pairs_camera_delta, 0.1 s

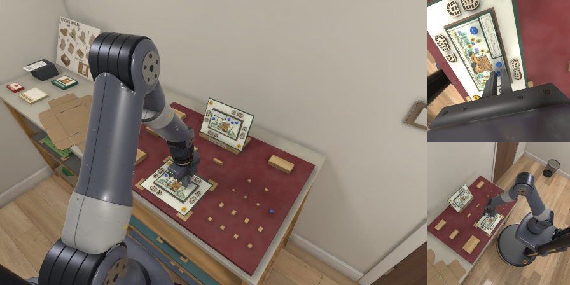R -97 144 897, 1 72 69, 59 -56 58, 11. Base. Camera 764, -1 -72 -69

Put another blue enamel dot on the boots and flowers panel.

position x=+0 y=+1 z=+0 grip=+15 | base forward=+0 left=+0 turn_left=+0.0
